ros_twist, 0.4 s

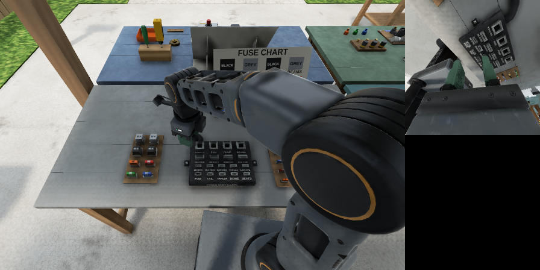R 346 264 230, 0 0 -100, 97 -25 0, 38. Base. Head 8 54. Camera 13 177 703, 58 8 -81, 14 -99 0

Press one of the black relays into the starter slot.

twist: {linear: {x: 0.042, y: 0.143, z: -0.178}, angular: {x: -0.01, y: 0.00, z: 0.29}}
gripper: {position: 0.038}
cmd_vel: {linear: {x: 0.000, y: 0.000}, angular: {z: 0.000}}
head: {pan: 0.00, tilt: 0.00}
